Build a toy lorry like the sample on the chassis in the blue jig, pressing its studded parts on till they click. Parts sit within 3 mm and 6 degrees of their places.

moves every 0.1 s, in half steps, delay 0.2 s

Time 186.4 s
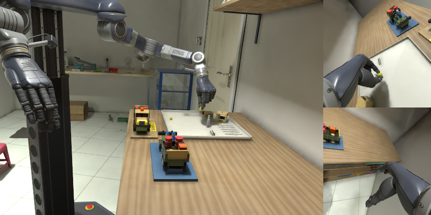C515 R432546381500600501579500439096t515488623i521606624m504606625r487607622l472604602e355548405 L551571520500600501473499596000t515463624i516441625m507455563r490459556l478459551e484509589

L444490387e542482472
L440490389498498500500e546478466
L434490392
L427490396
L423490400
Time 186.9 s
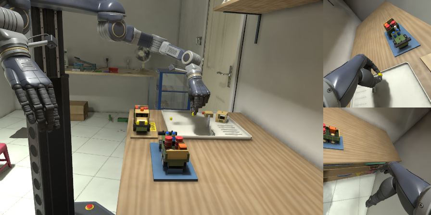C515 R432546381500600501579501439096t515488623i521606624m504606625r487607622l472604602e355548405 L537569489500600500473500596000t515463624i516441625m507455563r490457555l478458551e495503583

L421494406e547498438
L422502414500498500500e544510432
L439516435e529526445
L466530464e512532467
L487530489e501526486
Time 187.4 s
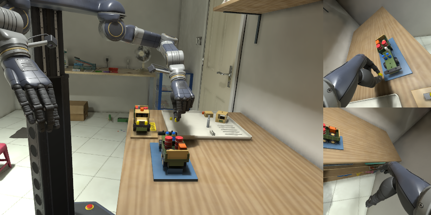C515 R432546381500600501579500439096t515488623i521606624m504606625r487607622l472604602e355548405 L517568463500600500472500596000t515463624i516441625m507455563r490457555l478458551e508502567

L496516500e500510496
hold
hold
hold
hold
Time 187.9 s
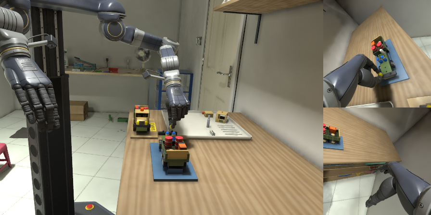C515 R432546381500600501579500439096t515488623i521606624m504606625r487607622l472604602e355548405 L514573460500600500472500596000t515463624i516441625m507455563r490457555l478458551e509507562

hold
hold
L500500504
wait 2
L498498500
L498500500498500500500
L500506502494500498500
L502512504492500496500
